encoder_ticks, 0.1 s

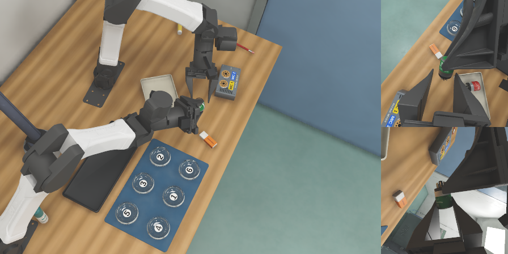R joints 60 40 87 -22 108 62, 403 259 120, 73 64 -25, -20 55 81, 31. L joints -21 10 106 64 56 86, 396 287 117, 19 -52 -83, -95 -30 -3, 48. Camera 492 -367 1147, -8 47 -88, 94 33 9
2730,2508,3035,1799,3280,2749,31,1812,2167,3257,2771,2688,3031,48

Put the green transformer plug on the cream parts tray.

2730,2508,3035,1799,3280,2749,26,1822,2170,3274,2745,2688,3043,48
